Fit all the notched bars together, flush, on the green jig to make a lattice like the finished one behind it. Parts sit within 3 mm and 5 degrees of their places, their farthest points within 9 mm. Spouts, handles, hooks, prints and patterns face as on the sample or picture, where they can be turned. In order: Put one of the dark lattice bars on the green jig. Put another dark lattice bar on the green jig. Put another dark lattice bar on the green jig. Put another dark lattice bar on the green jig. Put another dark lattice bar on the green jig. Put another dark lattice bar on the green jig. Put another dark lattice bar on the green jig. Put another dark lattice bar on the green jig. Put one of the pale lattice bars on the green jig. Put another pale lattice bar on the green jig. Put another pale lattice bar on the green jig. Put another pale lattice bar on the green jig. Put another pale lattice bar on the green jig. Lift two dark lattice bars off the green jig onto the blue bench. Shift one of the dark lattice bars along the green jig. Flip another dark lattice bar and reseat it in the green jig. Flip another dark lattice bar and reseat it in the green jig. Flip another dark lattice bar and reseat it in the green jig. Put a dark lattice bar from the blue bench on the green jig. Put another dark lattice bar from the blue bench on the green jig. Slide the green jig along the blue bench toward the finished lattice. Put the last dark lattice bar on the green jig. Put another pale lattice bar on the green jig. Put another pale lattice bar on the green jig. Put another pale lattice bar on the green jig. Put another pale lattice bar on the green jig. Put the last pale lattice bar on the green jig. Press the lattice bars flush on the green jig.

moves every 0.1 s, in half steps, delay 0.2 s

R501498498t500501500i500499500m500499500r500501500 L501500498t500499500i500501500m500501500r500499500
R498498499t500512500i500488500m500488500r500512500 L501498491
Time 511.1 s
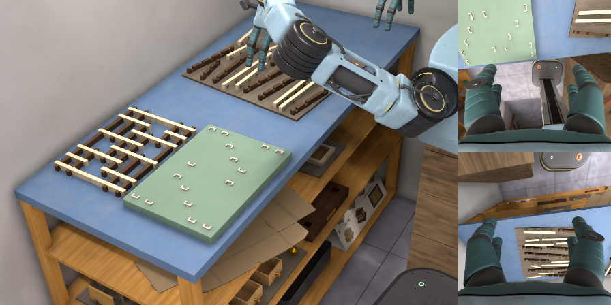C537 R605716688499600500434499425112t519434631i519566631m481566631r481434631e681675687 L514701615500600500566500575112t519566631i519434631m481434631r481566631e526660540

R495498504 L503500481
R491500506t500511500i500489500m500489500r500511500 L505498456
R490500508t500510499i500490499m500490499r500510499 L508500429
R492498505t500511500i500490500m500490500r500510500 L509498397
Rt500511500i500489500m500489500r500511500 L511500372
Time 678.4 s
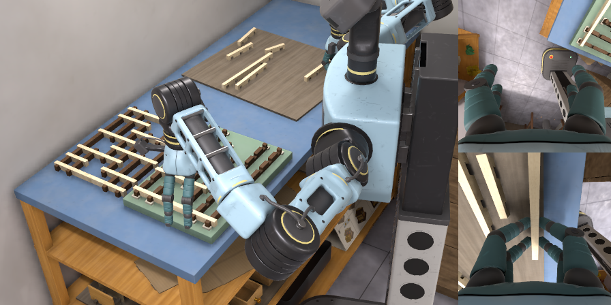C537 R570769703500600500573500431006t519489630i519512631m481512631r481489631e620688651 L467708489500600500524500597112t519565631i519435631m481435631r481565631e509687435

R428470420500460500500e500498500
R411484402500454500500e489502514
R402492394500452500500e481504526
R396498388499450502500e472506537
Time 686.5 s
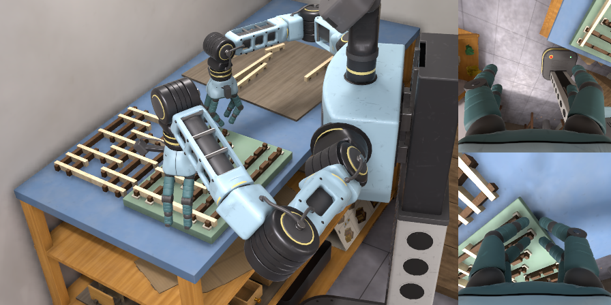C537 R481763641500600499594500533014t519485631i519515631m481515631r481485631e548711675 L467708489500600500524500597112t519565631i519435631m481435631r481565631e509687435

R537500638503552499500
R537498638501552498500
R537500638501552498500
R537500638500550500500
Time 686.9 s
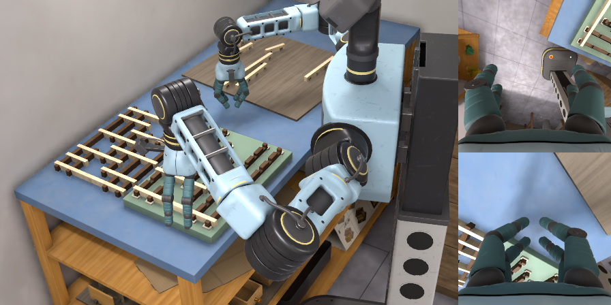C537 R487763663500600499600500505014t519485631i519515631m481515631r481485631e561708677 L467708489500600500524500597112t519565631i519435631m481435631r481565631e509687435

R537498638502550501500
R536498637502552501500
R536498630503552499500
R533502619503550499500
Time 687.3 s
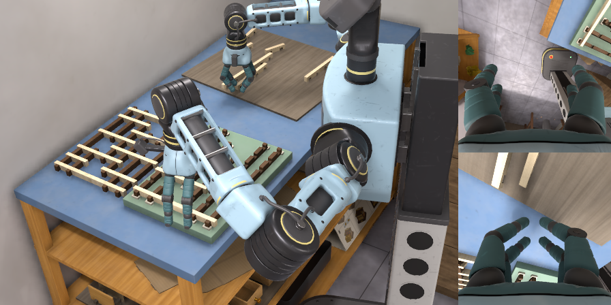C537 R492763685500600499598500478014t519485631i519515631m481515631r481485631e568705678 L467708489500600500524500597112t519565631i519435631m481435631r481565631e509687435

R528508601503546499500
R523514583503542499500
R517516563502534501500
R512516544502526501500
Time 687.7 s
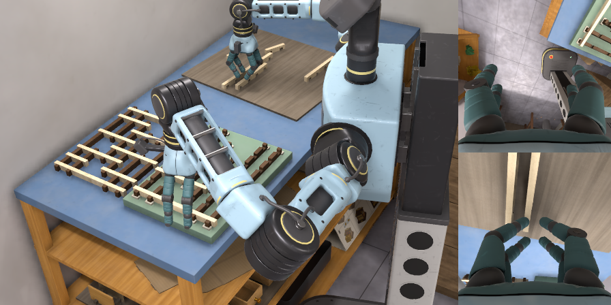C537 R497764703500600499588500453014t519485631i519515631m481515631r481485631e570705678 L467708489500600500524500597112t519565631i519435631m481435631r481565631e509687435

R509512527500516500500
R506508513
R504504505501504498500
R502500501
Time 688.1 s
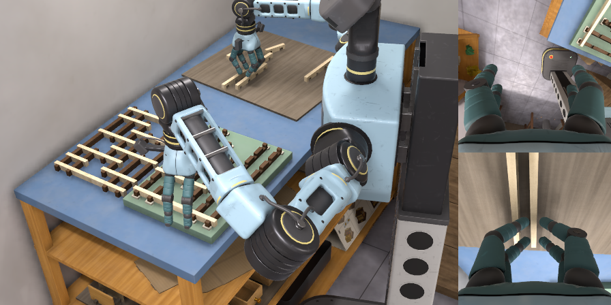C537 R499766710500600499581500441014t519485631i519515631m481515631r481485631e569706678 L467708489500600500524500597112t519565631i519435631m481435631r481565631e509687435

hold
hold
hold
hold
R500498496
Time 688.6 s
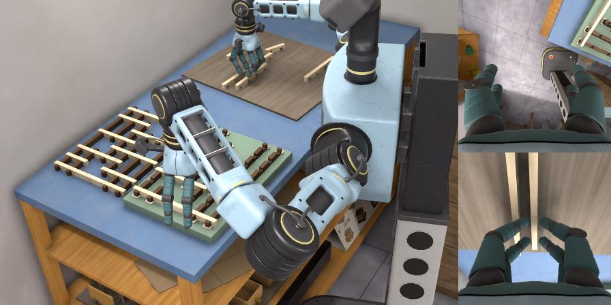C537 R499767711500600500580500440014t519485631i519515631m481515631r481485631e568706678 L467708489500600500524500597112t519565631i519435631m481435631r481565631e509687435

hold
R500498496
hold
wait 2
R501508498
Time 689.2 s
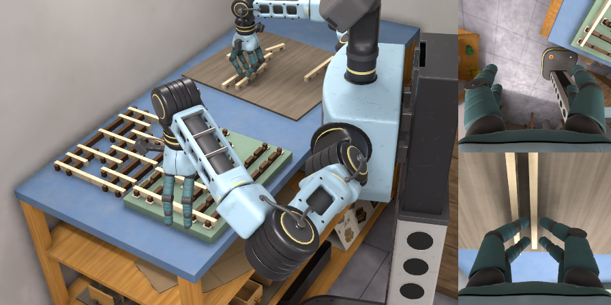C537 R499766710500600500580500440014t519485631i519515631m481515631r481485631e568706678 L467708489500600500524500597112t519565631i519435631m481435631r481565631e509687435

R500518500501500503500
R500530500
R500534500
R503530499
R501522498
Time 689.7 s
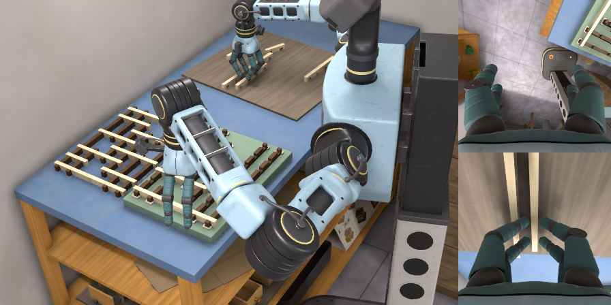C537 R499769711500600500580500440014t519485631i519515631m481515631r481485631e568706678 L467708489500600500524500597112t519565631i519435631m481435631r481565631e509687435

hold
R501504498
hold
Rt500505500i500496500m500496500r500504500
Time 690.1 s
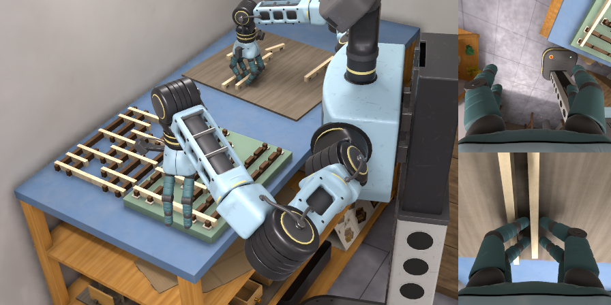C537 R499773711499600500580501440014t519485631i519515631m481515631r481485631e568707678 L467708489500600500524500597112t519565631i519435631m481435631r481565631e509687435

hold
Rt500505500i500496500m500496500r500504500
Rt500501500i500499500m500499500r500501500
Rt500505498i500492497m500493497r500507497
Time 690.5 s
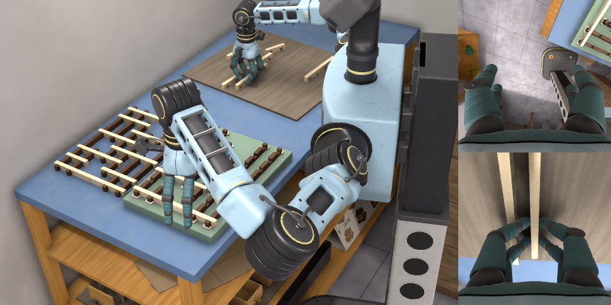C537 R499773711499600500580501440009t519488631i519513631m481513631r481487631e568707678 L467708489500600500524500597112t519565631i519435631m481435631r481565631e509687435

Rt500510495i500485493m500486493r500514493
R501498498t500513493i500480490m500481490r500519490
R501490498t500512494i500481491m500482491r500518491
R501478498r500517492
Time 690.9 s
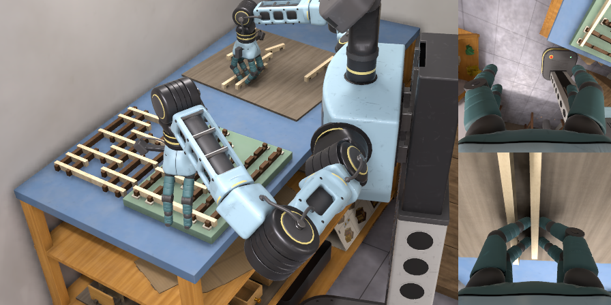C537 R499773711499600500580501440007t519489631i519512631m481512630r481488630e568707678 L467708489500600500524500597112t519565631i519435631m481435631r481565631e509687435

R502458494
R501442487500496500500
R499436468500488500500
R496440447500480500500
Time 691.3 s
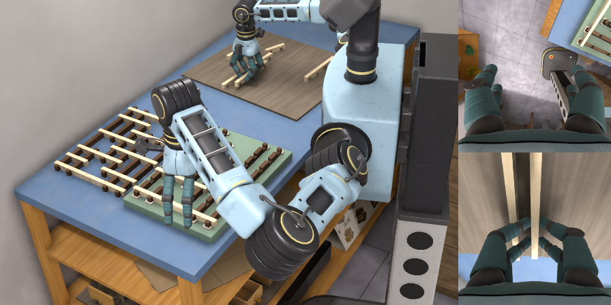C537 R499770710499600500580501440006t519490630i519512631m481511630r481489630e568707678 L467708489500600500524500597112t519565631i519435631m481435631r481565631e509687435

R490454415500468500500
R489472388500460500500
R485484364498454499500
R484492350498452499500
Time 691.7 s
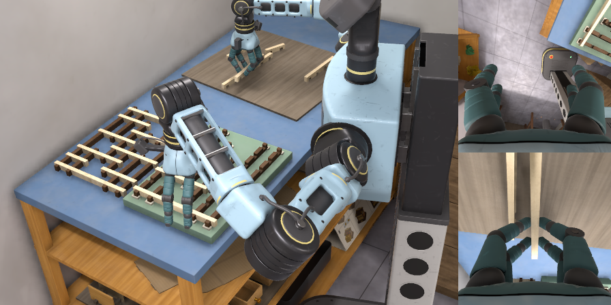C537 R498761702499600501586501450006t519490630i519512631m481511630r481489630e571704678 L467708489500600500524500597112t519565631i519435631m481435631r481565631e509687435

R483496344498450499500
R483500342498448499500
R482500339498448499500e466508502
R482500339498448499500e454510501
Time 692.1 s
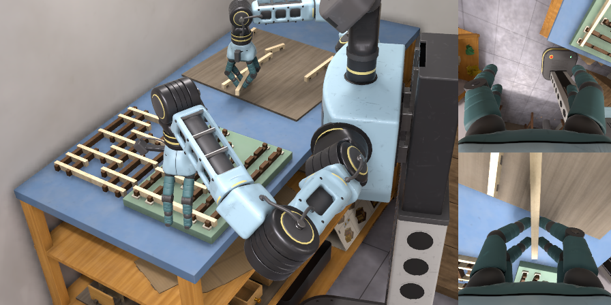C537 R495760679499600501596501473006t519490630i519512631m481511630r481489630e572704678 L467708489500600500524500597112t519565631i519435631m481435631r481565631e509687435

R482500339498448499500
R484500340498448499500
R484500340498448499500
R484498340499450502500
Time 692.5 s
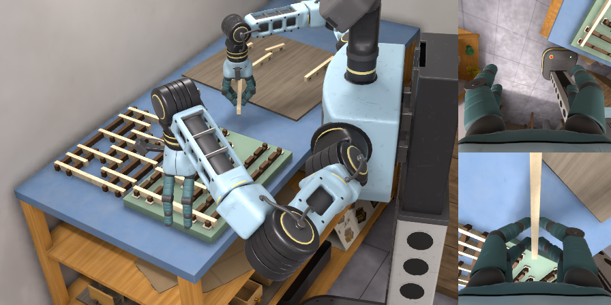C537 R492760655500600501600500501006t519490630i519512631m481511630r481489630e566705678 L467708489500600500524500597112t519565631i519435631m481435631r481565631e509687435

R482498339499450502500
R482498339497450501500
R482500339498448499500
R484500340498448499500e375522439
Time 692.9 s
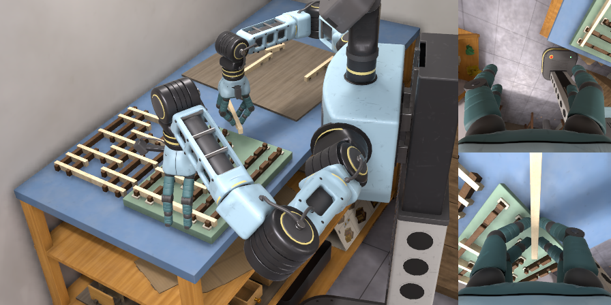C537 R488760630499600501596500528006t519490630i519512631m481511630r481489630e552710676 L467708489500600500524500597112t519565631i519435631m481435631r481565631e509687435

R483500342500448500500
R483498344499450502500
R484498350499450502500
R486498358497450501500
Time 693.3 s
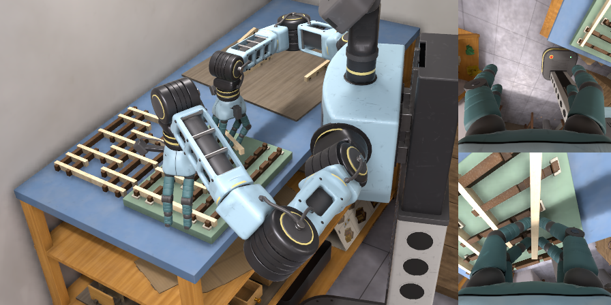C537 R485760606500600501585499553006t519490630i519512631m481511630r481489630e533714667 L467708489500600500524500597112t519565631i519435631m481435631r481565631e509687435

R490504375497454501500
R490510394499458502500
R491516421499466502500
R493516444499476502500
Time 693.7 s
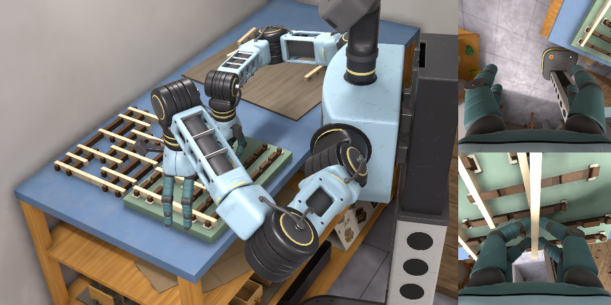C537 R483760584500600501568500573006t519490630i519512631m481511630r481489630e517716653 L467708489500600500524500597112t519565631i519435631m481435631r481565631e509687435

R497514467499484502500t500511496i500481491
R500508481
hold
hold
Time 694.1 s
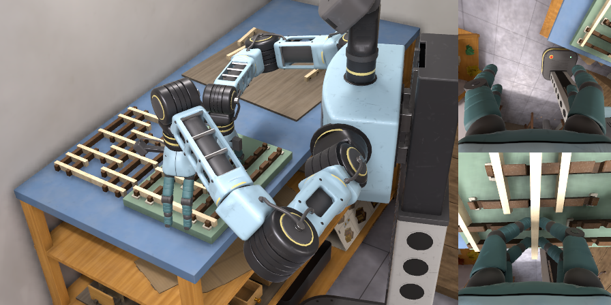C537 R481763575500600501557500582006t519489630i519512631m481511630r481489630e511717645 L467708489500600500524500597112t519565631i519435631m481435631r481565631e509687435

hold
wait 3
R504500505
hold
hold
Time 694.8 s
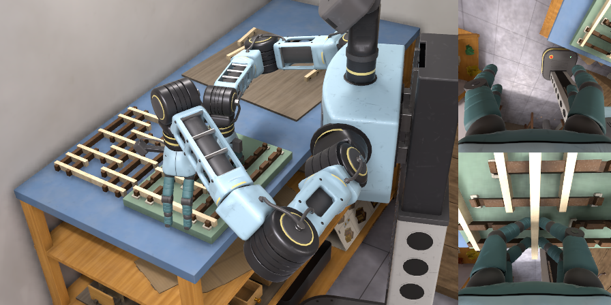C537 R481763574499600500557500582006t519489631i519512631m481511630r481489630e510717644 L467708489500600500524500597112t519565631i519435631m481435631r481565631e509687435

hold
hold
R503502502499498497500t500514493i500477487m500479489r500520490
R504506500499496497500t500521488i500467478m500469480r500530481
R504510500t500522488i500466477m500467479r500532480
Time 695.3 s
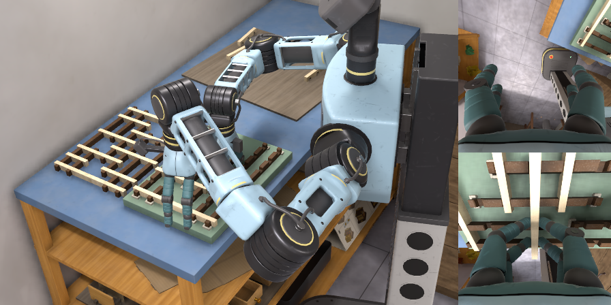C537 R481763574499600500557500582006t519489631i519512630m481511630r481489630e510717644 L467708489500600500524500597112t519565631i519435631m481435631r481565631e509687435

R504512500i500466476r500532479
R503514502t500522488
R503514502
R503514502
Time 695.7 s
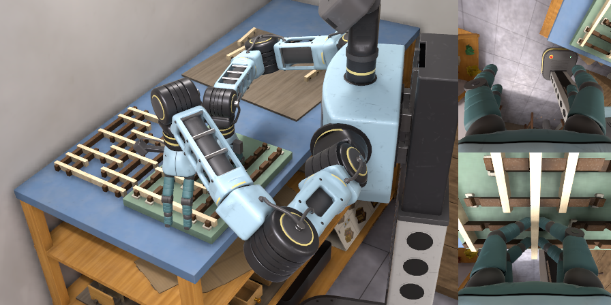C537 R482765574500600500555500583005t519490630i519511630m481511630r481489630e511718644 L467708489500600500524500597112t519565631i519435631m481435631r481565631e509687435

R502514501
R502516501
R502516501
R503518502
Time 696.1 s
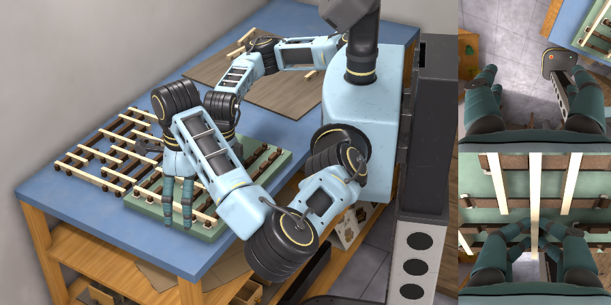C537 R482767574501600500555500583005t519490630i519511630m481510630r481489630e511719644 L467708489500600500524500597112t519565631i519435631m481435631r481565631e509687435

R503518502t500517491i500473484m500474485r500525486
R503510502t500506498i500490496m500491496r500509496
R502504501t500499500i500501500m500501500r500499500
R502502501t500497500i500503500m500503500r500497500
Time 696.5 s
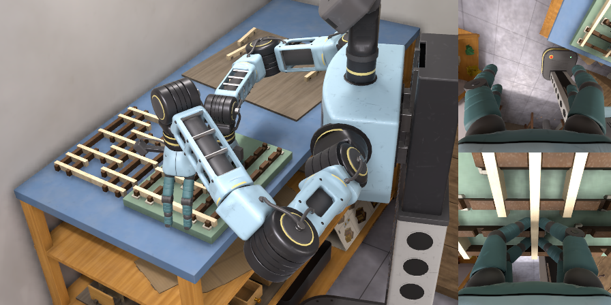C537 R482769574500600500555500583005t519490630i519511630m481511630r481489630e511720644 L467708489500600500524500597112t519565631i519435631m481435631r481565631e509687435

Rt500496500i500504500m500504500r500496500
Ri500503500
hold
Rt500498500
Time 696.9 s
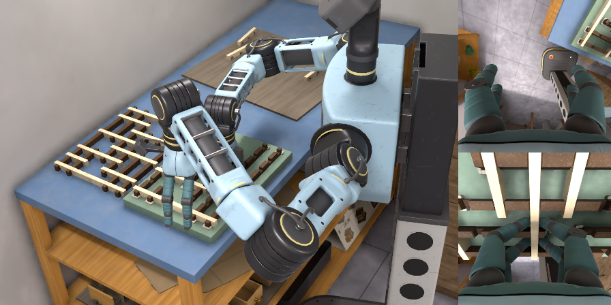C537 R482770574500600500555500583013t519486631i519515630m481514630r481485630e511720644 L467708489500600500524500597112t519565631i519435631m481435631r481565631e509687435

Rt500498500m500501500
R503496502t500498500i500501500m500502500r500499500
R503490502i500502501m500502501r500498501
R503480502
R502470504
R503462507500502500500t500499500m500501500
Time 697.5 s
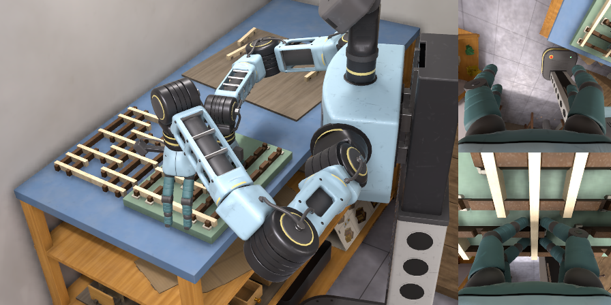C537 R482769574500600500555500583017t519483631i519516631m481517630r481484630e511720644 L467708489500600500524500597112t519565631i519435631m481435631r481565631e509687435

R503466521500506500500
R507474540500514500500
R511486571500524500500
R515492600500532500500
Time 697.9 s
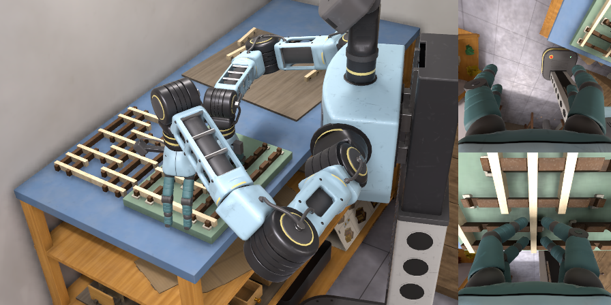C537 R482765575500600500556500583019t519482631i519518631m481518631r481482631e511718645 L467708489500600500524500597112t519565631i519435631m481435631r481565631e509687435

R518498623500540500500
R522500640500544500500
R524500648500546500500
R523500653501546498500
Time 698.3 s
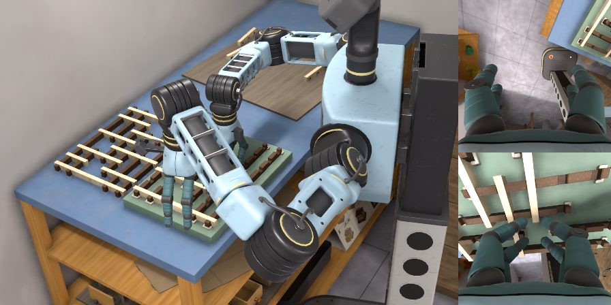C537 R484763588500600500568500574020t519482631i519518631m481518631r481482631e519717655 L467708489500600500524500597112t519565631i519435631m481435631r481565631e509687435

R522500654501546498500
R524500655501546498500
R524500655501546498500
R524500655503548499500
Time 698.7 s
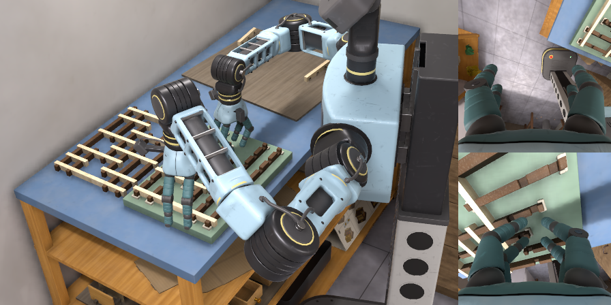C537 R487763611500600499584500555020t519482631i519518631m481518631r481482631e536714669 L467708489500600500524500597112t519565631i519435631m481435631r481565631e509687435

R524500655503548499500
R524500655503548499500
R524500655503546499500
R524498655502546501500
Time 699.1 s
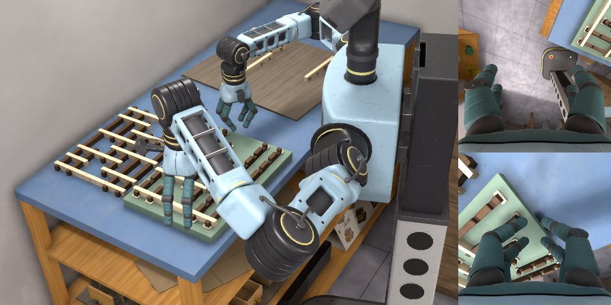C537 R490763635500600499595500532020t519482631i519518631m481518631r481482631e555710676 L467708489500600500524500597112t519565631i519435631m481435631r481565631e509687435

R522498654502546501500
R524498655502546501500
R522500654503546499500
R522500654501548498500
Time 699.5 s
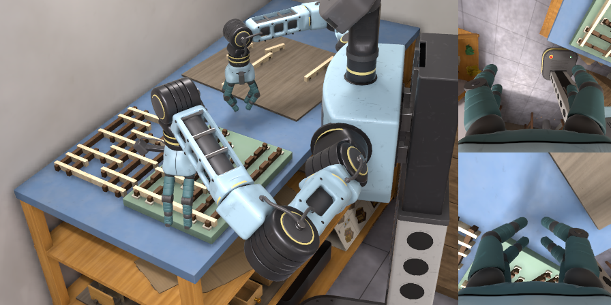C537 R494763659500600499600500507020t519482631i519518631m481518631r481482631e568706678 L467708489500600500524500597112t519565631i519435631m481435631r481565631e509687435

R522500654503548499500
R524500655502548501500
R524500655502546501500
R523500653502546501500
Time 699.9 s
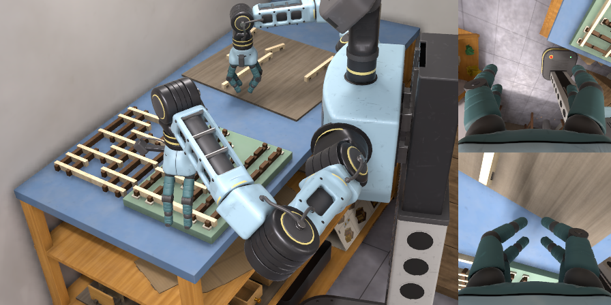C537 R497763684501600499598499482020t519482631i519518631m481518631r481482631e573704678 L467708489500600500524500597112t519565631i519435631m481435631r481565631e509687435

R520500646503546499500
R520502636503546499500
R517508618503542499500e451510499
R516516598503536499500
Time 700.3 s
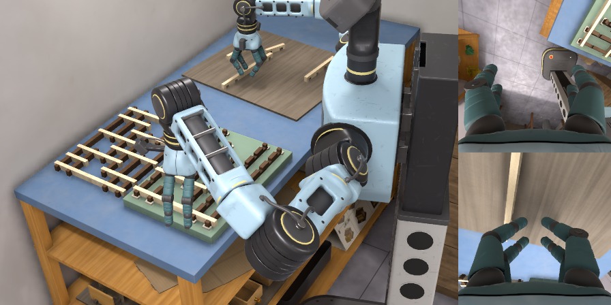C537 R501763708500600499591499458020t519482631i519518631m481518631r481482631e571705678 L467708489500600500524500597112t519565631i519435631m481435631r481565631e509687435

R512518574503528499500
R507518552503520499500
R504514531503514499500
R501510517
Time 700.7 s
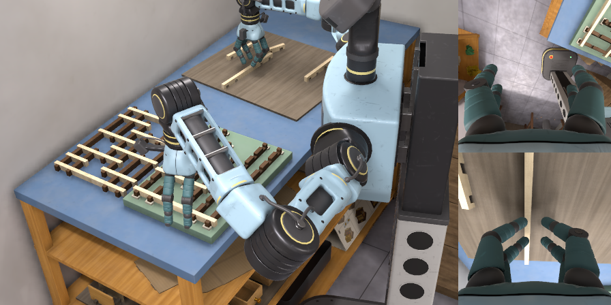C537 R503765725500600499580499440020t519482631i519518631m481518631r481482631e563706678 L467708489500600500524500597112t519565631i519435631m481435631r481565631e509687435

hold
hold
hold
hold
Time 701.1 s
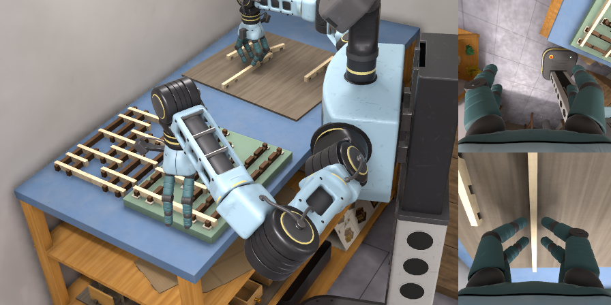C537 R504767729500600499576499435020t519482631i519518631m481518631r481482631e559707677 L467708489500600500524500597112t519565631i519435631m481435631r481565631e509687435

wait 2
R500498496
hold
R500498496
R500498496
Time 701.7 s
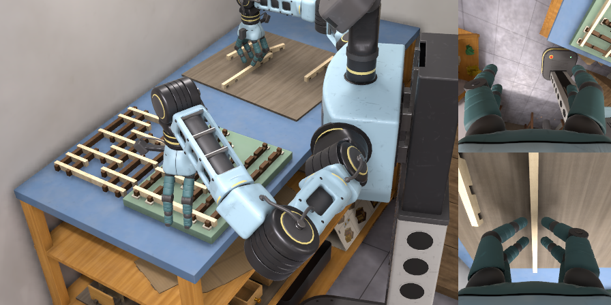C537 R503767729500600500576499435020t519482631i519518631m481518631r481482631e559707677 L467708489500600500524500597112t519565631i519435631m481435631r481565631e509687435

hold
hold
hold
R501506498
R501516498
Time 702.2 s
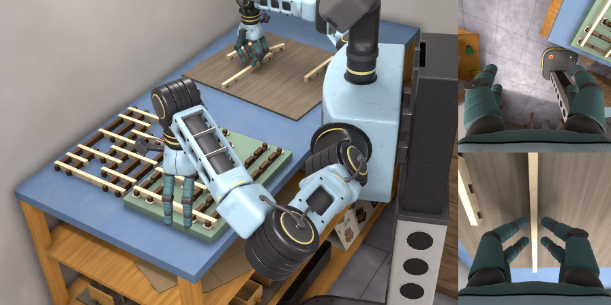C537 R503767729500600500576499435020t519482631i519518631m481518631r481482631e560707677 L467708489500600500524500597112t519565631i519435631m481435631r481565631e509687435

R501526498502500501500
R501530498
R501528498
R501522498
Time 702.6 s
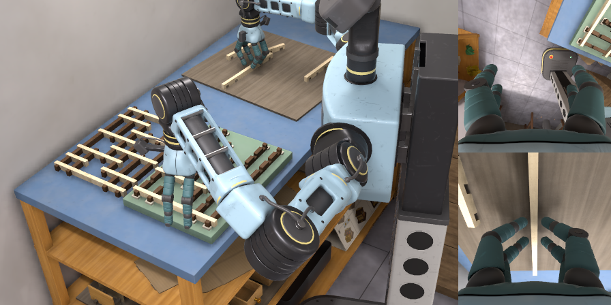C537 R503770729500600500576500435020t519482631i519518631m481518631r481482631e559708677 L467708489500600500524500597112t519565631i519435631m481435631r481565631e509687435

hold
R501506498
hold
Rt500504500i500494500m500496500r500505500
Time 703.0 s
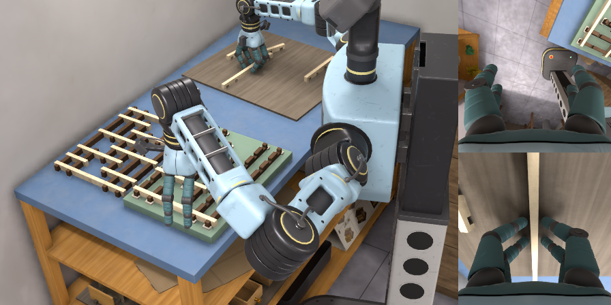C537 R503773729500600500576500435020t519482631i519518631m481518631r481482631e559709677 L467708489500600500524500597112t519565631i519435631m481435631r481565631e509687435

hold
Rr500505500
Rt500504501i500494500m500496501r500505500
Rt500504501i500494500m500496501r500505500
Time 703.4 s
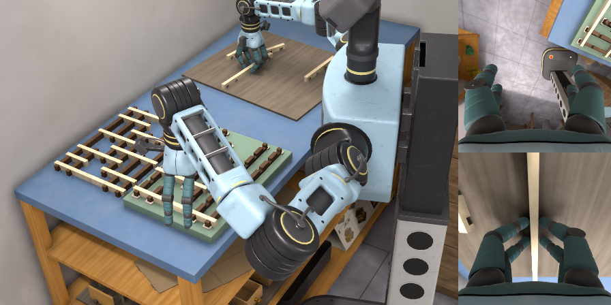C537 R503774729500600500576500435012t519485631i519514631m481515631r481486631e559709677 L467708489500600500524500597112t519565631i519435631m481435631r481565631e509687435

Rt500502500i500499500m500495500r500505500
R501498498t500503498i500494497m500496498r500505498
Rt500508496i500487493m500488494r500512494
Rt500512495i500480490m500482491r500518491
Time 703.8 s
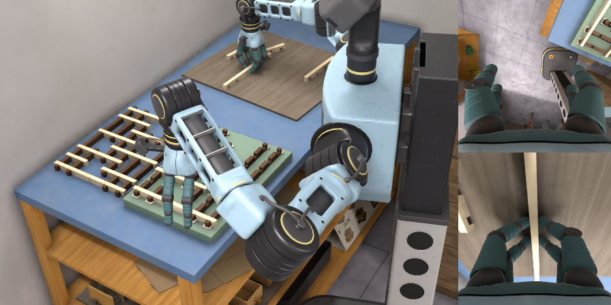C537 R503774729500600500576500435009t519487632i519512632m481513632r481488632e559709677 L467708489500600500524500597112t519565631i519435631m481435631r481565631e509687435

Rt500513494i500479490m500481490r500519490
R502496497i500480490
R502488497m500482491
R502478497
